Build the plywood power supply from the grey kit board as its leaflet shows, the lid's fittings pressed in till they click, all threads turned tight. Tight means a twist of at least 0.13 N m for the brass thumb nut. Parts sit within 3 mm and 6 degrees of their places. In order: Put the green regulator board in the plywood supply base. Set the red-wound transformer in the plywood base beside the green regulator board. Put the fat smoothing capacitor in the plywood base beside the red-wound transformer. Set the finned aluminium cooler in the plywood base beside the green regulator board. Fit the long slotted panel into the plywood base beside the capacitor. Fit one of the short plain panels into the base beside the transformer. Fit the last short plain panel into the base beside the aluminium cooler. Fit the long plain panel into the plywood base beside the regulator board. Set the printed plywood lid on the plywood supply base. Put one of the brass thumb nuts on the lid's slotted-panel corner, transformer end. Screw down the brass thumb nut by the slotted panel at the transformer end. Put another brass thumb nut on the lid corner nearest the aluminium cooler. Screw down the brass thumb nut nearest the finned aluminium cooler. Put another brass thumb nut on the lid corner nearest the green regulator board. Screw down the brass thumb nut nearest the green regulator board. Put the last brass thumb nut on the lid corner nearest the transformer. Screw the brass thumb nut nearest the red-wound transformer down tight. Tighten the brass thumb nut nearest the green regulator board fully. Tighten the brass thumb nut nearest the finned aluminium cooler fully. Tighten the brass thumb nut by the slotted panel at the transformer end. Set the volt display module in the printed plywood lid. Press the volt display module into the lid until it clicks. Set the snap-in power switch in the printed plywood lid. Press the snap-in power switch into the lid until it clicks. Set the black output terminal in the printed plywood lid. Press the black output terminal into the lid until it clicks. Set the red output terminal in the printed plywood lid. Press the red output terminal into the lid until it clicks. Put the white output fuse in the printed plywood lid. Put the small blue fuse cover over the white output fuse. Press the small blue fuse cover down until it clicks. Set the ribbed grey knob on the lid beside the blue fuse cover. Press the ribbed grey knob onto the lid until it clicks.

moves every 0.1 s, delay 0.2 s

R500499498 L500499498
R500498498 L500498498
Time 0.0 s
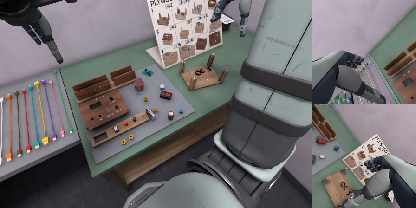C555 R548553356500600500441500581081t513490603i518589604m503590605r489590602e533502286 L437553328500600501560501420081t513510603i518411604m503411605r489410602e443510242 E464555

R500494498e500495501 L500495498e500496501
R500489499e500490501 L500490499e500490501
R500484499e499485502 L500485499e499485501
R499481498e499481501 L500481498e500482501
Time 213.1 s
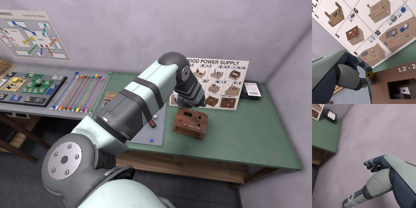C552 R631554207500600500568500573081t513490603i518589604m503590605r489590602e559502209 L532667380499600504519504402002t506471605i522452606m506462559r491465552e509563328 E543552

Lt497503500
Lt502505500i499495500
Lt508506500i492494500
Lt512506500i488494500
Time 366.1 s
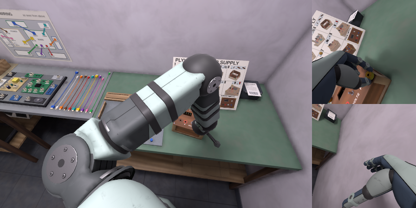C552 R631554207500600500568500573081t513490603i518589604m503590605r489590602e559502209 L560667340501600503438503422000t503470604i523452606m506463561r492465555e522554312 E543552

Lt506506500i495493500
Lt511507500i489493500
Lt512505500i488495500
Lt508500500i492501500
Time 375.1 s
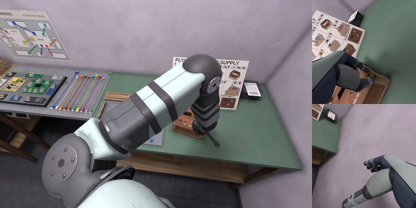C552 R631554207500600500568500573081t513490603i518589604m503590605r489590602e559502209 L560667340501600503438503422004t511473604i514448606m506463561r492465555e522554312 E543552

Lt499486497i503513496
hold
Lt501487497i500513496
Lt496499500i502501500
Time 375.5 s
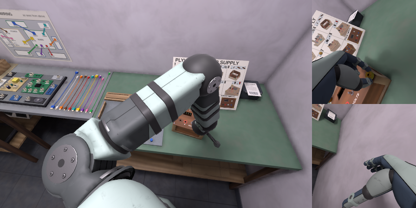C552 R631554207500600500568500573081t513490603i518589604m503590605r489590602e559502209 L560667340501600503438503422002t506471604i520450606m506463561r492465555e522554312 E543552

Lt495502500i504498500
Lt495502500i504497500
Lt499504500i501495500
Lt505507500i495494500
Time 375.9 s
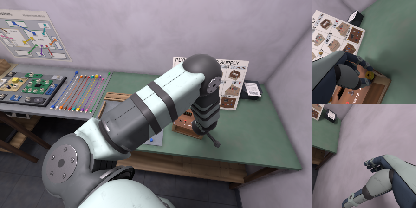C552 R631554207500600500568500573081t513490603i518589604m503590605r489590602e559502209 L560667340501600503438503422001t501470604i524451606m506463561r492465555e522554312 E543552

Lt511507500i489494500
Lt513505500i488496500
Lt509500500i492501500
Lt505493499i498508499
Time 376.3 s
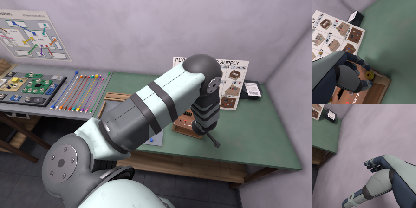C552 R631554207500600500568500573081t513490603i518589604m503590605r489590602e559502209 L560667340501600503438503422011t507477604i518444606m506463561r492465555e522554312 E543552

Lt502487497i501513497
Lt498487497i502514497
hold
Lt498489497
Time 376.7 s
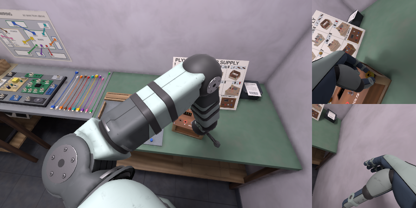C552 R631554207500600500568500573081t513490603i518589604m503590605r489590602e559502209 L560667340501600503438503422005t514473604i513448606m506463561r492465555e522554312 E543552

Lt498489497i503512496
Lt498488497i504512496
Lt498487497
Lt498486497i503513496
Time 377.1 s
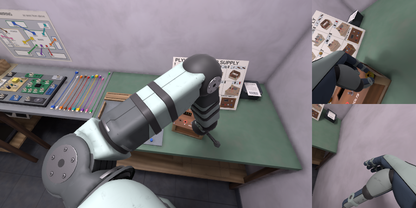C552 R631554207500600500568500573081t513490603i518589604m503590605r489590602e559502209 L560667340501600503438503422005t511473604i514448606m506463561r492465555e522554312 E543552

Li502513496
Lt501486497
Lt496498500i503502500
Lt496500500i504500500
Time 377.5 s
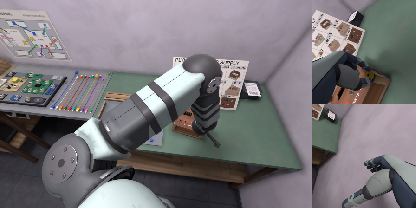C552 R631554207500600500568500573081t513490603i518589604m503590605r489590602e559502209 L560667340501600503438503422001t505470604i520451606m506463561r492465555e522554312 E543552

Lt495502500i505498500
Lt497503500i502497500
Lt502505500i497494500
Lt509507500i491493500
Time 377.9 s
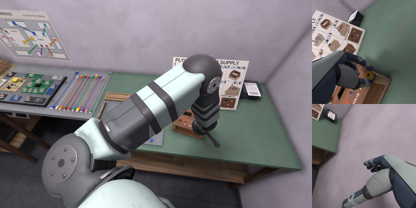C552 R631554207500600500568500573081t513490603i518589604m503590605r489590602e559502209 L560667340501600503438503422002t501471604i525450606m506463561r492465555e522554312 E543552

Lt513506500i488494500
Lt511502500i491498500
Lt506495499i495505499
Lt503489498i500512498
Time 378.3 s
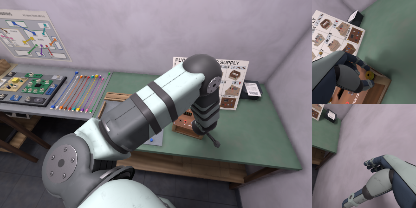C552 R631554207500600500568500573081t513490603i518589604m503590605r489590602e559502209 L560667340501600503438503422012t510478605i516443606m506463561r492465555e522554312 E543552

Lt501486497i502515497
Lt498489497
hold
Lt497489497i502512496
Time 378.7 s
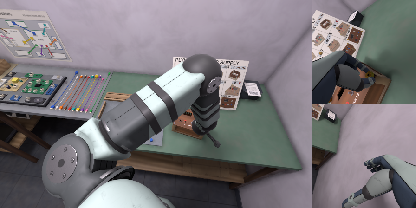C552 R631554207500600500568500573081t513490603i518589604m503590605r489590602e559502209 L560667340501600503438503422005t514473604i513448606m506463561r492465555e522554312 E543552

Lt498488497i503512496
Lt498487497
Lt498486497i503513496
Lt499486497i502513496
Lt500486497
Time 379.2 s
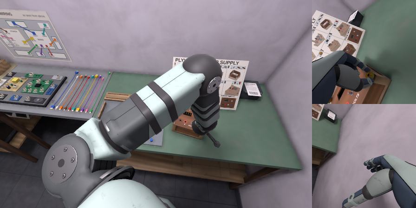C552 R631554207500600500568500573081t513490603i518589604m503590605r489590602e559502209 L560667340501600503438503422004t510473604i516449606m506463561r492465555e522554312 E543552

Lt502486497i499513496
Lt496499500i503500500
Lt495502500i505498500
Li504497500
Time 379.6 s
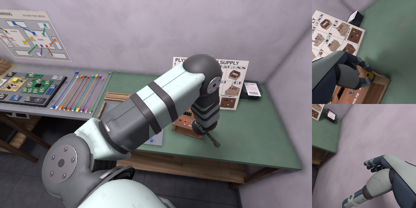C552 R631554207500600500568500573081t513490603i518589604m503590605r489590602e559502209 L560667340501600503438503422000t505470604i521452606m506463561r492465555e522554312 E543552

Lt500504500i500495500
Lt506507500i493493500
Lt512507500i489493500
Lt512505500i489496500
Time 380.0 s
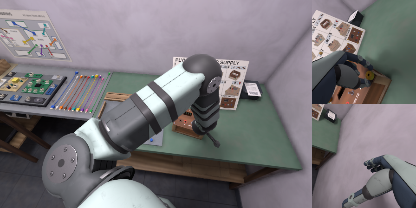C552 R631554207500600500568500573081t513490603i518589604m503590605r489590602e559502209 L560667340501600503438503422003t500472605i525449606m506463561r492465555e522554312 E543552

Lt508498499i493502500
Lt503491498i498510499
Lt501486497i501515497
Lt498488497i502514496
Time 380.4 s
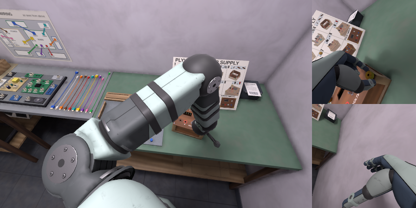C552 R631554207500600500568500573081t513490603i518589604m503590605r489590602e559502209 L560667340501600503438503422012t513477605i513443606m506463561r492465555e522554312 E543552

hold
Lt497489497i503512496
L498500500
Lt498487497i504512496
Lt497487497
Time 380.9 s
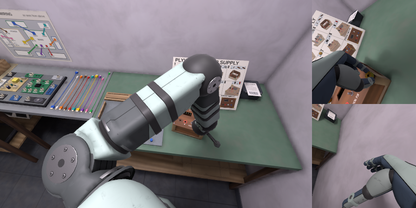C552 R631554207500600500568500573081t513490603i518589604m503590605r489590602e559502209 L560667340501600503438503422005t512473604i513448606m506463561r492465555e522554312 E543552

Lt498486497i503513496
Lt499486497
Li500513496
Lt495498499i503501500
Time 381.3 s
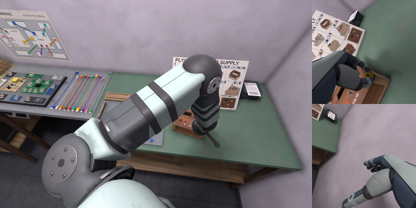C552 R631554207500600500568500573081t513490603i518589604m503590605r489590602e559502209 L560667340501600503438503422003t508471604i519450606m506463561r492465555e522554312 E543552

Lt493500499i504498500
Lt493501499i505497500
Lt497503500i502496500
Lt504506500i496494500
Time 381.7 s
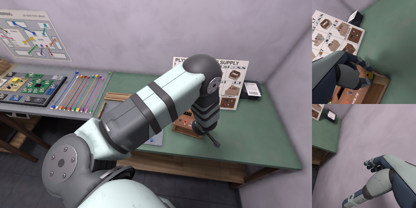C552 R631554207500600500568500573081t513490603i518589604m503590605r489590602e559502209 L560667340501600503438503422001t504471604i523452606m506463561r492465555e522554312 E543552

Lt510507500i490493500
Lt513505500i488495500
Lt510501500i492499500
Lt505494499i496507499
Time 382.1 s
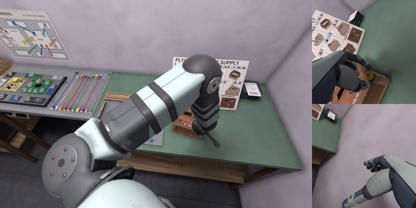C552 R631554207500600500568500573081t513490603i518589604m503590605r489590602e559502209 L560667340501600503438503422009t505475604i521445606m506463561r492465555e522554312 E543552

Lt502488498i500513498
Lt501486497i502514497
Lt498489497i502512497
Lt497489497
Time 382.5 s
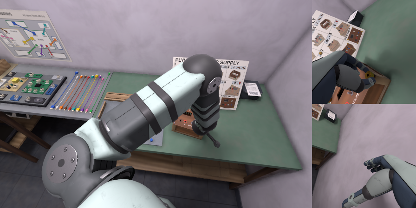C552 R631554207500600500568500573081t513490603i518589604m503590605r489590602e559502209 L560667340501600503438503422006t514474604i513447605m506463561r492465555e522554312 E543552

Li503512497
Lt497488497i503512496
Li504512496
Lt498487497i503513496
Lt498486497
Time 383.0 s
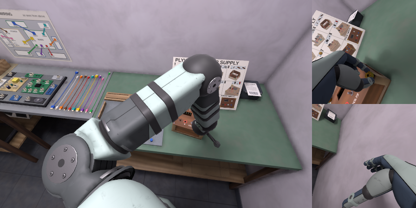C552 R631554207500600500568500573081t513490603i518589604m503590605r489590602e559502209 L560667340501600503438503422004t512473604i515448606m506463561r492465555e522554312 E543552

Lt498486497i500513496
Lt499486497i499513496
Lt493498499i504501500
Lt492501499i505498500
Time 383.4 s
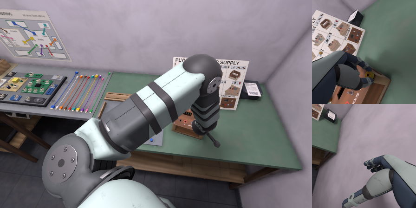C552 R631554207500600500568500573081t513490603i518589604m503590605r489590602e559502209 L560667340501600503438503422002t508471605i520450606m506463561r492465555e522554312 E543552

Lt494502499i504495500
Lt501505500i499493500
Lt507507500i492493500
Lt512506500i488494500
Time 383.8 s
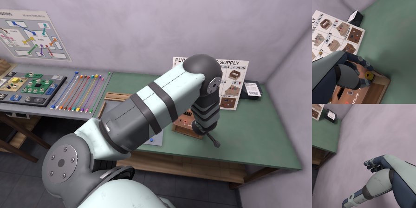C552 R631554207500600500568500573081t513490603i518589604m503590605r489590602e559502209 L560667340501600503438503422002t500471604i525450606m506463561r492465555e522554312 E543552

Lt511503500i489498500
Lt507497499i494504499
Lt503490498i499511498
Lt501486497i502514497
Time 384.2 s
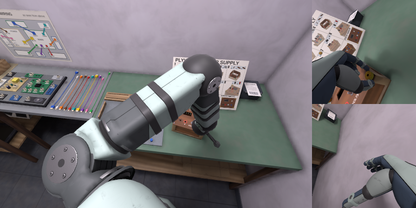C552 R631554207500600500568500573081t513490603i518589604m503590605r489590602e559502209 L560667340501600503438503422012t511477604i515443606m506463561r492465555e522554312 E543552

Lt498489497i502513497
hold
Lt498489497i503512496
Lt497489497
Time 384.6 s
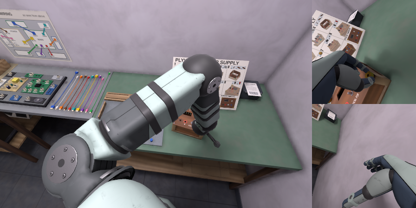C552 R631554207500600500568500573081t513490603i518589604m503590605r489590602e559502209 L560667340501600503438503422005t513473604i513448606m506463561r492465555e522554312 E543552

Lt498488497i504513496
Lt497487497
Li502512497
Lt497487498i501512497
Lt498487497
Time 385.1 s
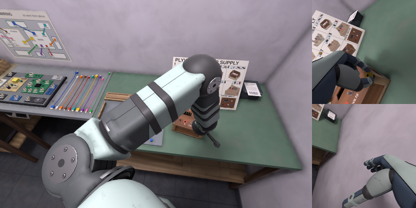C552 R630554207500600500568500573081t513490603i518589604m503590605r489590602e559502209 L560667340501600503438503422003t511472604i518450606m506463561r492465555e522554312 E543552

Lt492498500i504501500
Lt490501499i506496500
Lt490503499
Lt496503499i501494500
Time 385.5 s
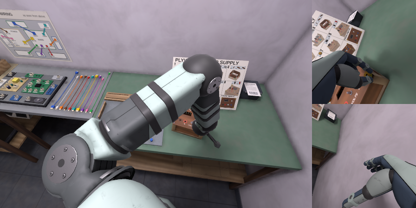C552 R631554207500600501568500573081t513490603i518589604m503590605r489590602e559502210 L560667340501600503438503422000t509469605i521455605m506463561r492465555e522554313 E543552

L499499500t505506500i495493501
Lt511507500i489493500
Lt512505500i488495500
Lt508500499i492501499
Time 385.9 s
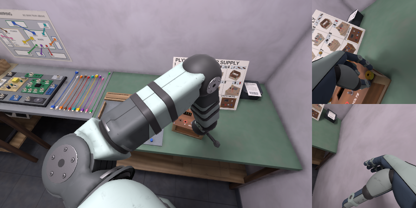C552 R631553207500600500568500573081t513490603i518589604m503590605r489590602e559502209 L560667340501600503438503422006t502473604i524447606m506463561r492465555e522554312 E543552

Lt504493499i497508499
Lt502487498i501514498
Lt498487497i502514497
hold
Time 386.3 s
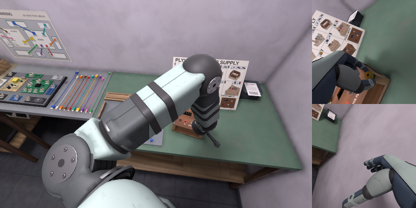C552 R631554207500600500568500573081t513490603i518589604m503590605r489590602e559502209 L560667340501600503438503422009t513476604i512445605m506463561r492465555e522554312 E543552

Li503512496
Lt498489497
Lt498488497i504513496
Lt498488497
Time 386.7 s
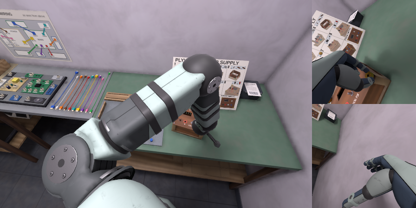C552 R631554207500600500568500573081t513490603i518589604m503590605r489590602e559502209 L560667340501600503438503422004t512472604i514448606m506463561r492465555e522554312 E543552

Lt498487497i503513496
Lt497487497
hold
Lt499490498i499510497
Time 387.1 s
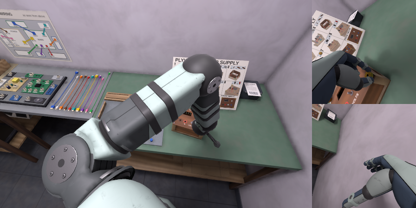C552 R630554207500600500568500573081t513490603i518589604m503590605r489590602e559502209 L560667340501600503438503422002t511471605i519450606m506463561r492465555e522554312 E543552

Lt497495499i501503499
Lt492501500i504497501
Lt490503499i506494501
Lt492504499i503493501
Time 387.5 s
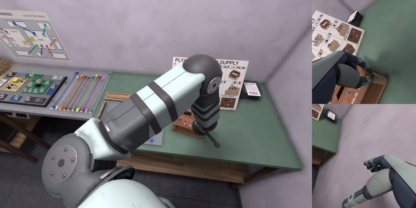C552 R631554207500600500568500573081t513490603i518589604m503590605r489590602e559502210 L560667340501600503438503422000t509469605i521455605m506463561r492465555e522554313 E543552

Lt501506500i498492501
Lt508507500i491493500
Lt512506500i489494500
Lt499499500i501501500
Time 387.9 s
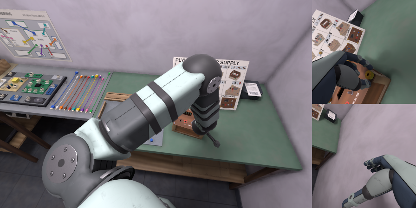C552 R631553207500600500568500573081t513490603i518589604m503590605r489590602e559502209 L560667340501600503438503422006t502474604i523447606m506463561r492465555e522554312 E543552

Lt502501500i498500500
Lt503501500i497499499m499501501r500501501
Li494498499
Lt504499500i496499500
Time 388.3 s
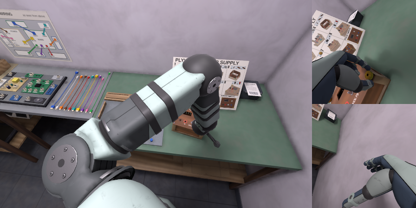C552 R631554207500600500568500573081t513490603i518589604m503590605r489590602e559502209 L560667340501600503438503422010t508476605i518445606m506463561r492465555e522554312 E543552

Lt501494500i498503500
Li499504500
Lt500495500i500506500
Lt500495500i500501500
